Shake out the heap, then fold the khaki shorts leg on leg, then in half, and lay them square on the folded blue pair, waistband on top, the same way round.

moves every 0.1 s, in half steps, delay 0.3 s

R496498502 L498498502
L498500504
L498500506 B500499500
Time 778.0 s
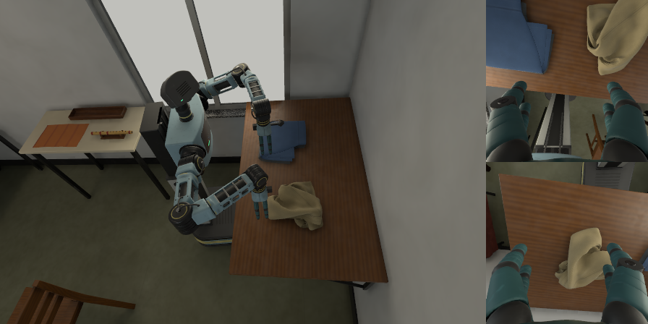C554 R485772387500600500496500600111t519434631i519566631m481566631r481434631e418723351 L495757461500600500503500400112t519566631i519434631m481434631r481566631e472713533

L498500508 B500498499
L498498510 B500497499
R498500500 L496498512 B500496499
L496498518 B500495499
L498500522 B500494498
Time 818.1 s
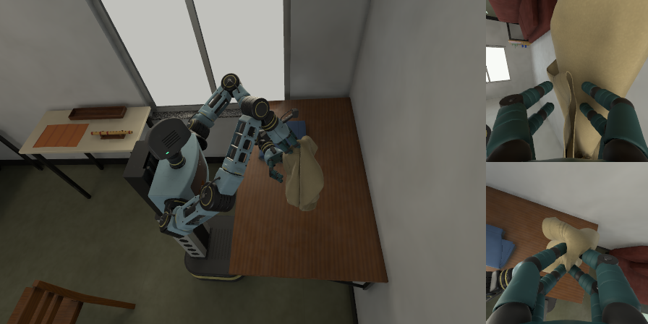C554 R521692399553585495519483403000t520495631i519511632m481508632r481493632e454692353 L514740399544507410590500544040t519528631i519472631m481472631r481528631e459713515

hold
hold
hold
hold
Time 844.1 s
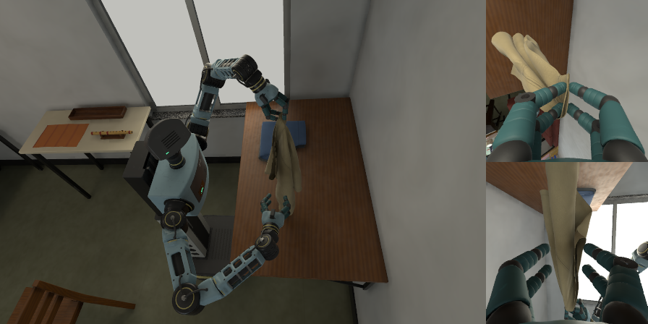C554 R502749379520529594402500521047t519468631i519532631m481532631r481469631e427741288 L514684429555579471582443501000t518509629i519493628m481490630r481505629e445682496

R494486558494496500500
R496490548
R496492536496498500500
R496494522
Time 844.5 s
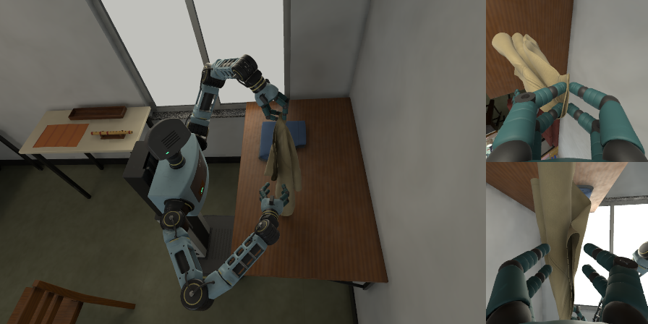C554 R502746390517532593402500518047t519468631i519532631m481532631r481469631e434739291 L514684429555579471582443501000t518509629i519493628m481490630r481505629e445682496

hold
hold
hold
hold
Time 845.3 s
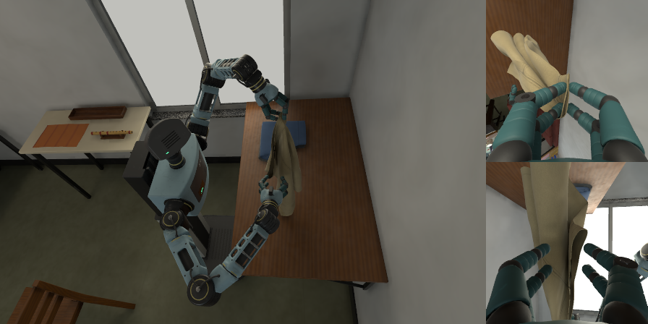C554 R502745395516534593401500517047t519468631i519532631m481532631r481469631e438738293 L514684429555579471582443501000t518509629i519493628m481490630r481505629e445682496

hold
R494500506t500499500
R490500510500502500500t500497500i500502500m500502500r500497500
R484502516500506500500
R480504520500508500500t500496500i500505500m500505500r500495500
R476504526500510500500t500497500
R474506530500510500500t500495500i500506500m500506500r500495500
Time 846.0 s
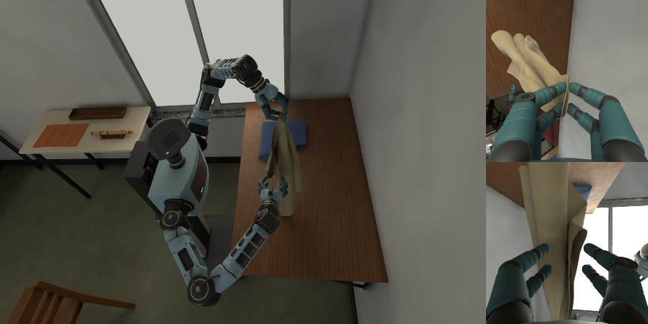C554 R501745396516534592402500518049t519467631i519532631m481532631r481467631e437738293 L514684429554579471582443501000t518509629i519493628m481490630r481505629e445682496

R478508534500512500500m500505500r500496500
R482508536500512500500t500496500i500504500m500504500r500496500
R486510538500512500500i500503500m500503500r500497500
R490510538500512500500
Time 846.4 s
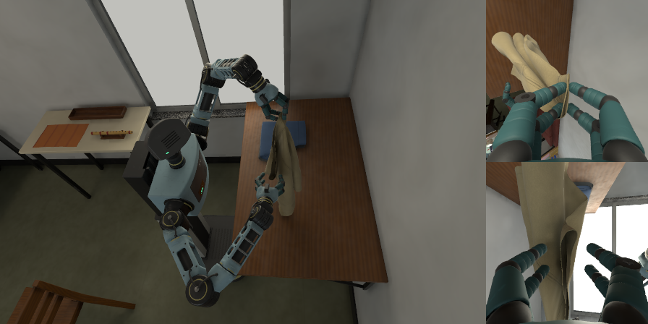C554 R498746400521534591403500523059t519462631i519538631m481537631r481463631e437737292 L514684429554579471582443501000t518509629i519493628m481490630r481505629e445682496

R496510538500510498500e520472514
R500510538500508498500
R506512536500508500500
R510512536500508500500
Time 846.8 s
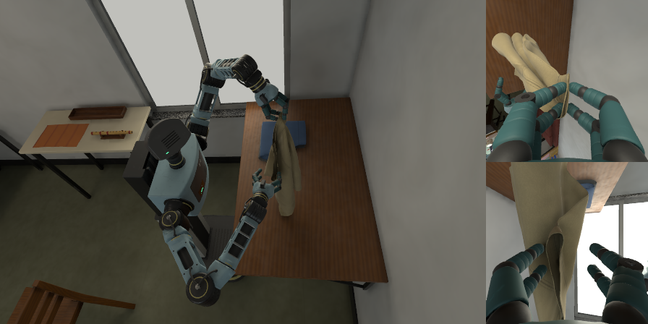C554 R496748406528534590404500530065t519459631i519541631m481541631r481460631e439733294 L514684429554579471582443501000t518509629i519493628m481490630r481505629e445682496

R512512532500508500500
R512510528500508500500
R510508522
R508506518500504500500
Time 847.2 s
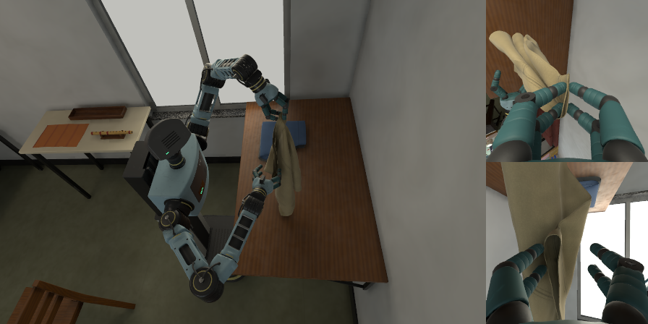C554 R498750412532534589406500534065t519459631i519541631m481541631r481459631e443729297 L514684430554579471582443501000t518509629i519493628m481490630r481505629e445682496

hold
hold
hold
hold
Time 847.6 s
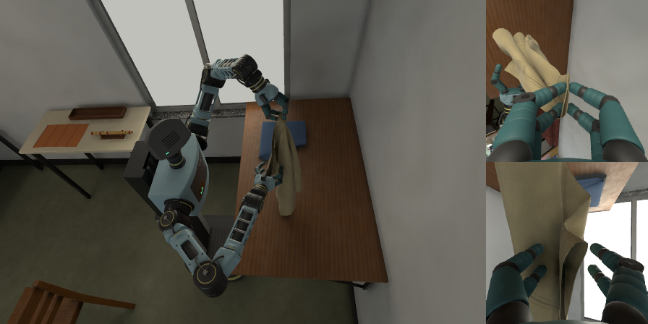C554 R500751415534534588407500536065t519459631i519541631m481541631r481459631e446725300 L514684430555579471582443501000t518509629i519493628m481490630r481505629e445682496

hold
hold
hold
hold
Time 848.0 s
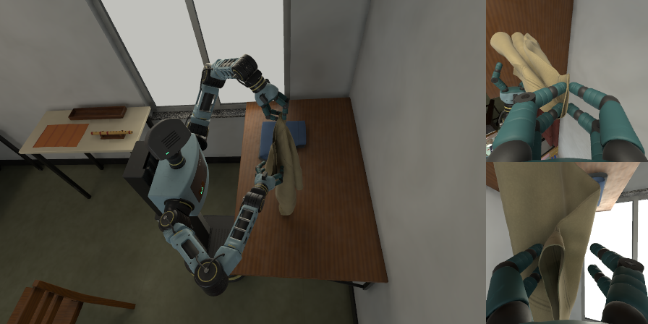C554 R500751416534534587407500537065t519459631i519541631m481541631r481459631e446725300 L514684430555579471582443501000t518509629i519493628m481490630r481505629e445682496

hold
hold
hold
hold
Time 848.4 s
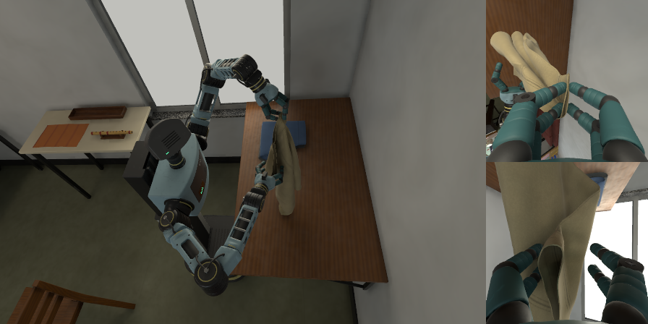C554 R500751416534534587407500537065t519459631i519541631m481541631r481459631e446725300 L514684430554579471582443501000t518509629i519493628m481490630r481505629e445682496

hold
hold
hold
hold
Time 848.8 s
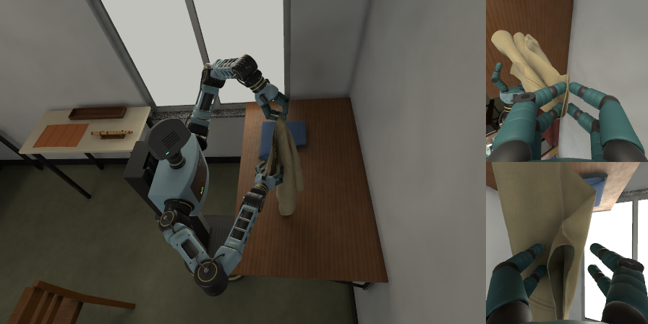C554 R500751416534534587407500537065t519459631i519541631m481541631r481459631e446725300 L514684430554579471582443501000t518509629i519493628m481490630r481505629e445682496

hold
hold
hold
hold
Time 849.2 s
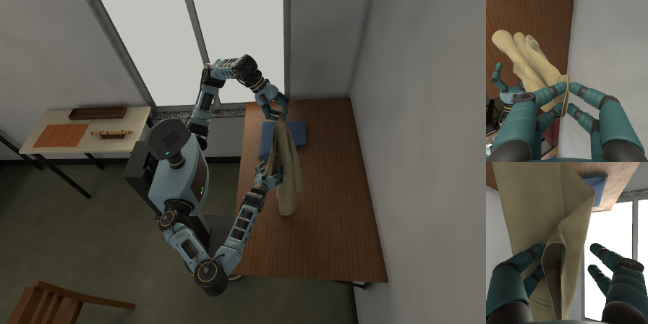C554 R500751416534534587407500537065t519459631i519541631m481541631r481459631e446725300 L514684430554579471582443501000t518509629i519493628m481490630r481505629e445682496

hold
hold
hold
hold
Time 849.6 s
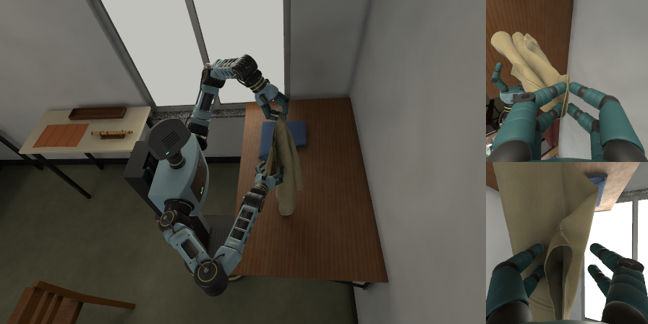C554 R500751416534534587407500537065t519459631i519541631m481541631r481459631e446725300 L514684430554579471582443501000t518509629i519493628m481490630r481505629e445682496

hold
hold
hold
hold
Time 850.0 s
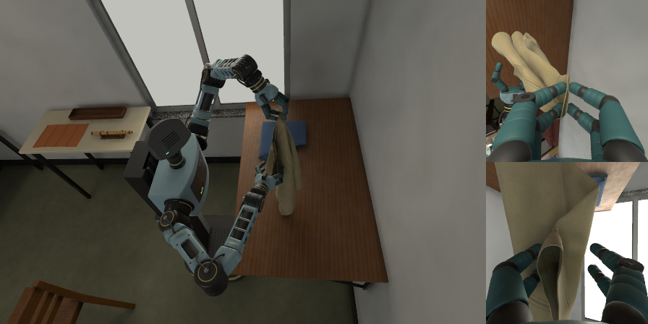C554 R500751416534534587407500537065t519459631i519541631m481541631r481459631e446725300 L514684430554579471582443501000t518509629i519493628m481490630r481505629e445682496

hold
hold
hold
hold
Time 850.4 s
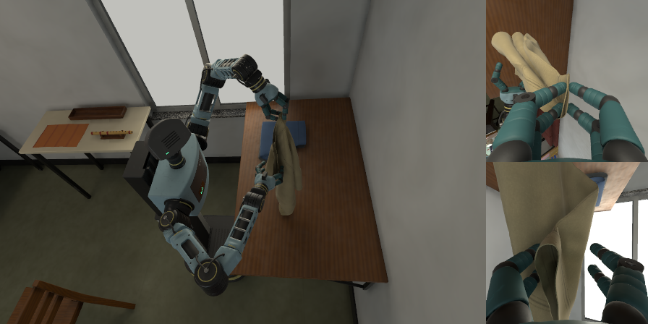C554 R500751416534534587407500537065t519459631i519541631m481541631r481459631e446725300 L514684430554579471582443501000t518509629i519493628m481490630r481505629e445682496

hold
hold
hold
hold
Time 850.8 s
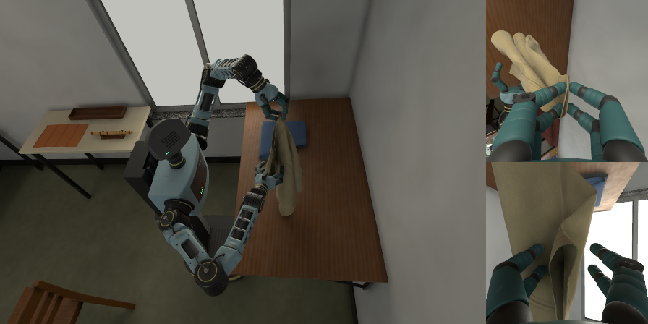C554 R500751416534534587407500537065t519459631i519541631m481541631r481459631e446725300 L514684430555579471582443501000t518509629i519493628m481490630r481505629e445682496

hold
hold
hold
hold
hold
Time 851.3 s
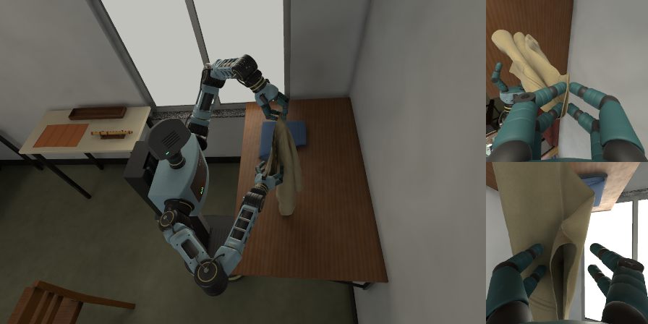C554 R500751416534534587407500537065t519459631i519541631m481541631r481459631e446725300 L514684430554579471582443501000t518509629i519493628m481490630r481505629e445682496

hold
hold
hold
hold
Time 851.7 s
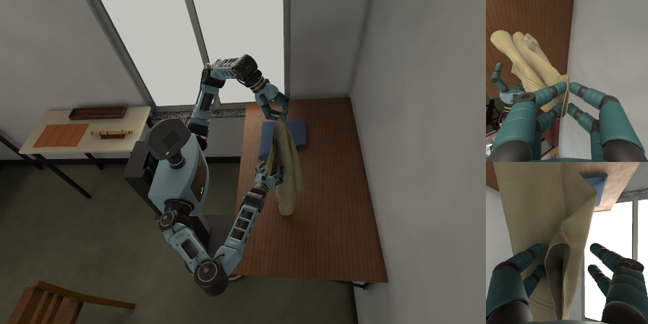C554 R500751416534534587407500537065t519459631i519541631m481541631r481459631e446725300 L514684430554579471582443501000t518509629i519493628m481490630r481505629e445682496

hold
hold
hold
hold
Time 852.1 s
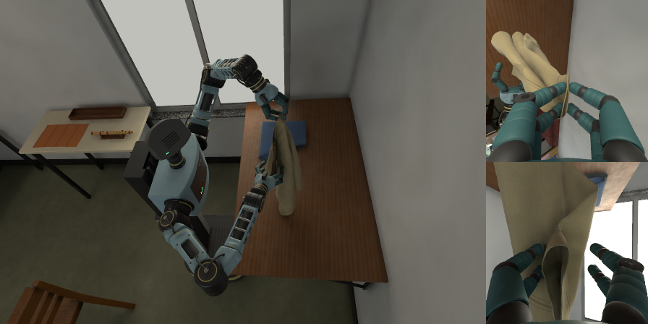C554 R500751416534534587407500537065t519459631i519541631m481541631r481459631e446725300 L514684430554579471582443501000t518509629i519493628m481490630r481505629e445682496

hold
hold
hold
hold
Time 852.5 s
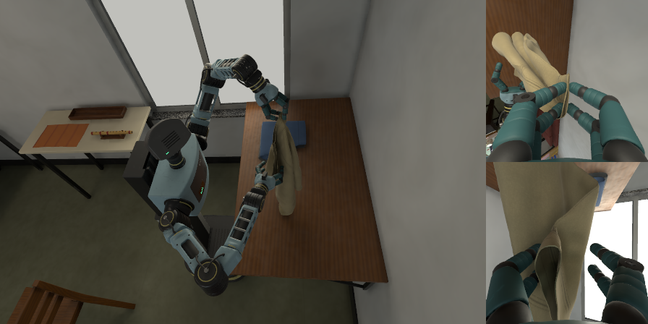C554 R500751416534534587407500537065t519459631i519541631m481541631r481459631e446725300 L514684430554579471582443501000t518509629i519493628m481490630r481505629e445682496

hold
hold
hold
hold
hold
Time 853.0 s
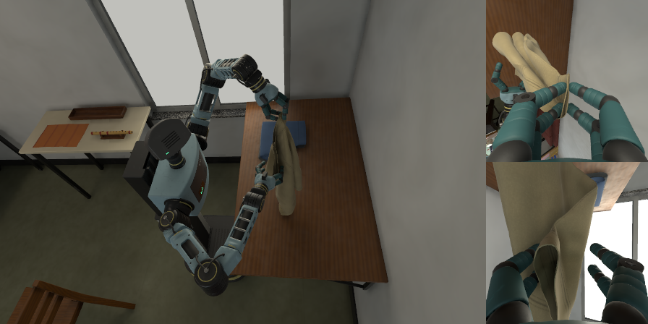C554 R500751416534534587407500537065t519459631i519541631m481541631r481459631e446725300 L514684430554579471582443501000t518509629i519493628m481490630r481505629e445682496

hold
hold
hold
hold
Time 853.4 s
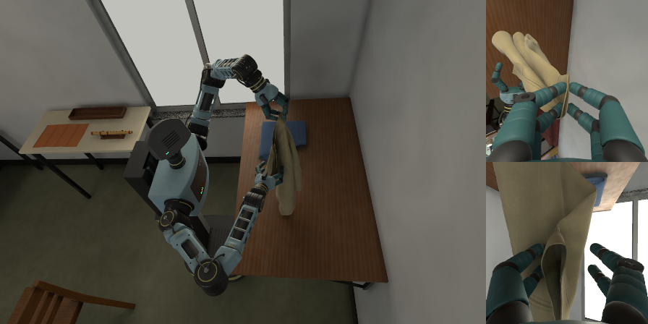C554 R500751416534534587407500537065t519459631i519541631m481541631r481459631e446725300 L514684430554579471582443501000t518509629i519493628m481490630r481505629e445682496

hold
hold
hold
hold
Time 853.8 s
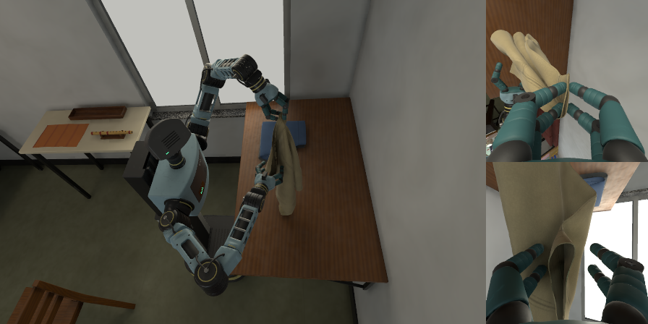C554 R500751416534534587407500537065t519459631i519541631m481541631r481459631e446725300 L514684430554579471582443501000t518509629i519493628m481490630r481505629e445682496

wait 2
R504500500t500503500i500496500m500496500r500503500
R510500496t500505500i500495500m500495500r500505500
R510500496i500495500m500495500
Rt500505500i500495500m500495500r500505500
Rt500505500i500495500m500495500r500505500
Rt500505500i500495500m500495500r500505500
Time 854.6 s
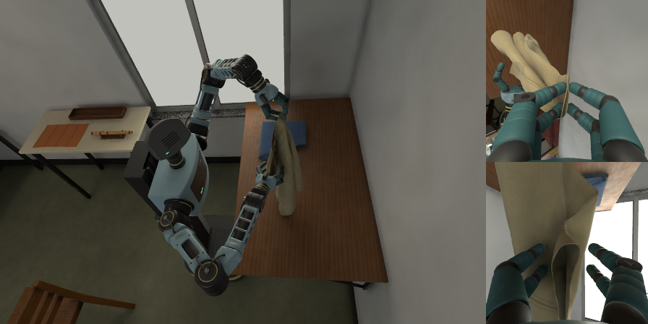C554 R502752415534534587407500537057t519463631i519537631m481537631r481463631e446726300 L514684430555579471582443501000t518509629i519493628m481490630r481505629e445682496

Rt500505500i500495500m500495500r500505500
Rt500505500i500495500m500495500r500505500
Rt500505500i500495500m500495500r500505500
Rt500506500i500495500m500495500r500505500
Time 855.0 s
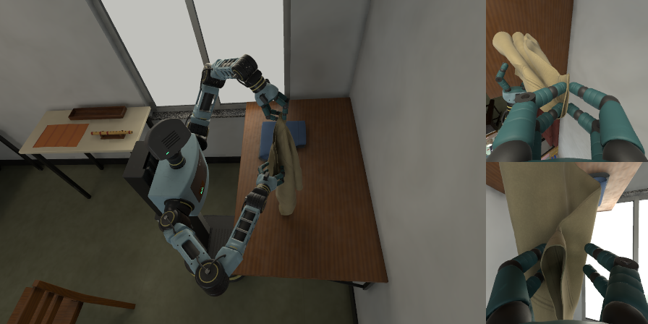C554 R502752415534534587407500537046t519469631i519532631m481532631r481468631e446727300 L514684430555579471582443501000t518509629i519493628m481490630r481505629e445682496

Rt500506500i500495500m500495500r500505500
Rt500506500i500495500m500495500r500505500
Rt500506500i500495500m500495500r500505500
Rt500506500i500495500m500495500r500505500
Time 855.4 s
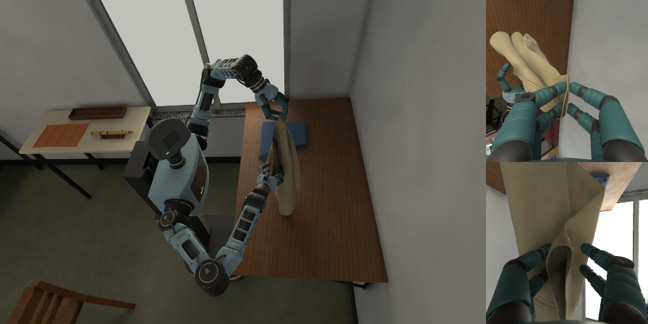C554 R502752415534534587407500537033t519476631i519526631m481526631r481474631e446727300 L514684430554579471582443501000t518509629i519493628m481490630r481505629e445682496

Rt500506500i500495500m500495500r500505500
Rt500506500i500495500m500495500r500505500
Rt500506500i500495500m500495500r500505500
Rt500506500i500495500m500495500r500505500
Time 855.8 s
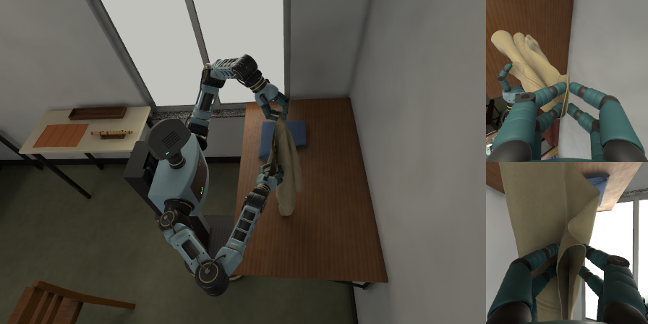C554 R502752415534534587407500537020t519484631i519520631m481520631r481480631e446727300 L514684430554579471582443501000t518509629i519493628m481490630r481505629e445682496

Rt500506500i500495500m500495500r500505500
Rt500506500i500495500m500495500r500505500
Rt500506500i500495500m500495500r500505500
Rt500506500i500495500m500495500r500505500
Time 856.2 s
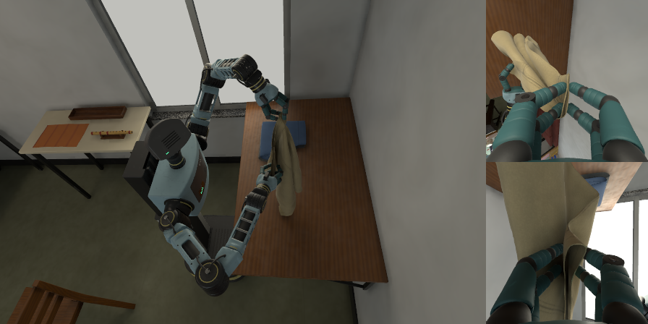C554 R502752415534534587407500537007t519491632i519515631m481515631r481485631e446727300 L514684430554579471582443501000t518509629i519493628m481490630r481505629e445682496

Rt500506499i500494500m500495500r500505500
Ri500493499m500495500r500505500
Rt500503499i500497499m500494500r500506500
Rm500493499r500507499
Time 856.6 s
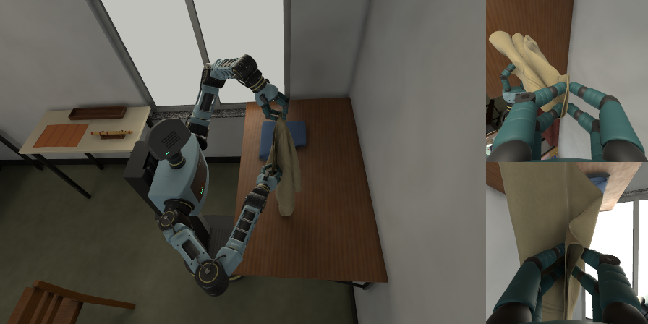C554 R502752415534534587407500537001t519495633i519513632m481510631r481490631e446727300 L514684430554579471582443501000t518509629i519493628m481490630r481505629e445682496

Rm500492499r500508499
Rt500508496i500488495m500489495r500510495
Rt500517490i500475487m500476486r500524486
Rt500525484i500464477m500465475r500535475
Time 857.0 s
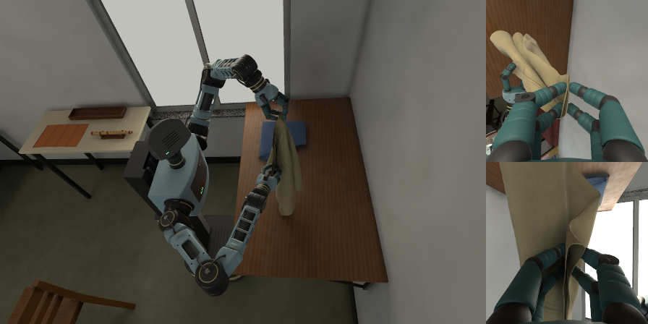C554 R502752415534534587407500537001t519495633i519513633m481509633r481492633e446727300 L514684430555579471582443501000t518509629i519493628m481490630r481505629e445682496

Rt500527482i500461474m500462472r500537472
hold
hold
Rr500537473
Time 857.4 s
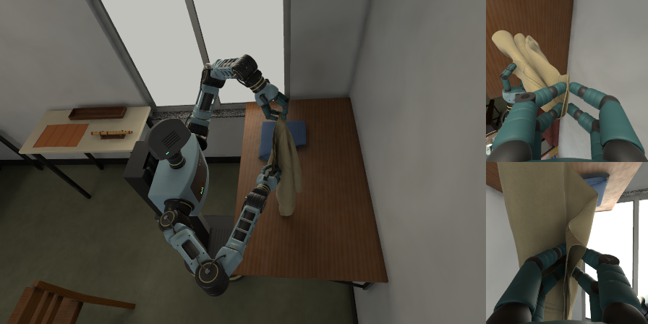C554 R502752415534534587407500537000t519496632i519512632m481508633r481493632e446727300 L514684430555579471582443501000t518509629i519493628m481490630r481505629e445682496

hold
hold
hold
hold
hold
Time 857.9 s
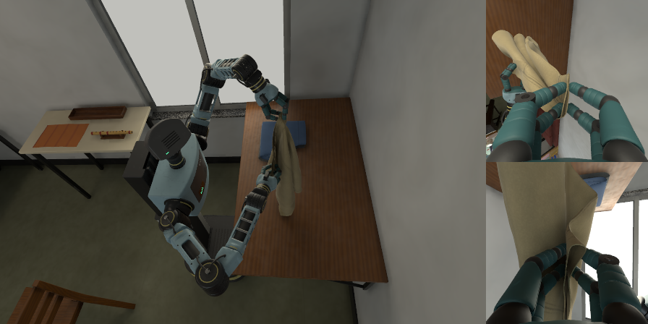C554 R502752415534534588407500537000t519497632i519512632m481508633r481493632e446727300 L514684430555579471582443501000t518509629i519493628m481490630r481505629e445682496

hold
hold
hold
hold
